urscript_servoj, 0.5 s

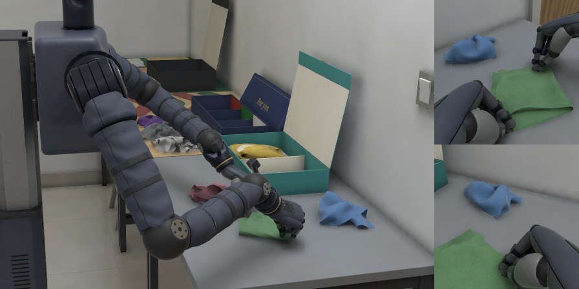R joints 20 31 -41 100 24 -50 58, 540 -96 818, 5 47 -88, 100 -8 1, 0, tips 9 45 124, 17 49 125, 6 45 62, -10 43 56, -22 42 51. L joints 50 41 -86 103 34 -35 73, 472 34 816, -16 -45 -88, -96 27 3, 0, tips 8 -47 122, 18 -45 124, 7 -44 67, -10 -41 60, -22 -40 55. Torso joints 741. Base. Camera -37 -1567 1556, 25 92 -31, 97 -25 2
servoj([0.3431, 0.5367, -0.7151, 1.7420, 0.4125, -0.8770, 1.0138]) # right
rq_move(255) # right
set_thumb([0.009, 0.045, 0.124]) # right
set_index([0.017, 0.049, 0.125]) # right
set_middle([0.006, 0.045, 0.062]) # right
set_ring([-0.010, 0.043, 0.056]) # right
set_little([-0.022, 0.042, 0.051]) # right
servoj([0.8653, 0.7165, -1.5047, 1.8028, 0.5894, -0.6075, 1.2717]) # left
rq_move(255) # left
set_thumb([0.008, -0.047, 0.122]) # left
set_index([0.018, -0.045, 0.124]) # left
set_middle([0.007, -0.044, 0.067]) # left
set_ring([-0.010, -0.041, 0.060]) # left
set_little([-0.022, -0.040, 0.055]) # left
set_torso([0.741])
set_base([0.000, 0.000, 0.0000])

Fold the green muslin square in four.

servoj([0.3420, 0.5347, -0.7177, 1.7299, 0.4121, -0.8712, 1.0101]) # right
set_thumb([0.016, 0.059, 0.119]) # right
set_index([0.020, 0.035, 0.119]) # right
set_middle([0.006, 0.045, 0.063]) # right
servoj([0.9259, 0.7193, -1.5167, 1.8310, 0.6734, -0.6852, 1.2477]) # left
rq_move(190) # left
set_thumb([0.014, -0.019, 0.124]) # left
set_index([0.016, -0.076, 0.126]) # left
set_middle([0.007, -0.044, 0.074]) # left
set_ring([-0.010, -0.040, 0.065]) # left
set_little([-0.022, -0.039, 0.058]) # left
